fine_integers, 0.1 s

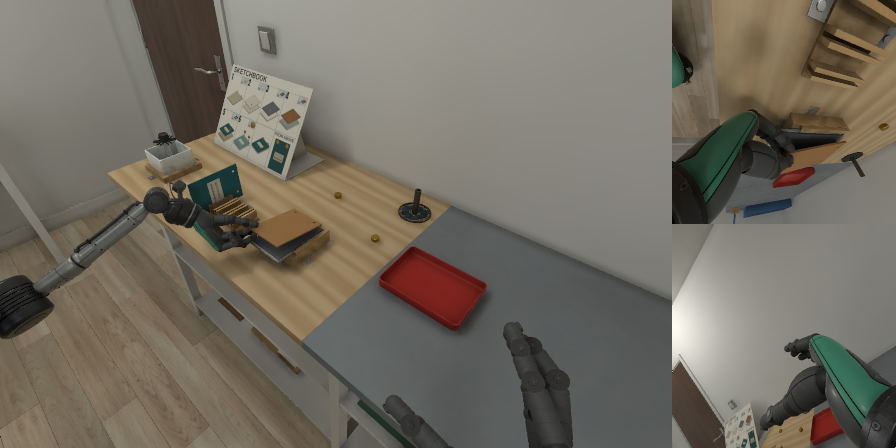R 401 -453 349, 62 78 11, 68 -60 42, 96, tips 15 -12 123, 21 106 124, 4 106 125, -13 107 122, -28 104 102. L 714 67 76, 64 -76 -5, 12 4 99, 0, tips 14 -39 124, 23 -53 125, 5 -53 125, -10 -43 56, -22 -42 51. Base. Camera 219 -438 638, 68 37 -63, 48 -88 -1
40105,-45286,34939,-14888,-11650,-20600,9600,1493,-1201,12307,2112,10563,12425,394,10632,12533,-1255,10666,12163,-2812,10436,10223,71409,6669,7585,15019,6526,4449,0,1437,-3903,12413,2279,-5285,12540,509,-5334,12478,-1021,-4284,5595,-2192,-4177,5102,0,0,0

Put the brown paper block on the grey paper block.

40077,-45276,34953,-14888,-11657,-20602,9600,1492,-1200,12307,2113,10562,12425,393,10631,12533,-1256,10666,12164,-2813,10435,10223,71489,6582,7511,15134,6714,4286,0,1586,-5748,11694,2147,-4323,12146,503,-4500,12070,-1057,-4233,5567,-2150,-4176,5092,-2,0,0
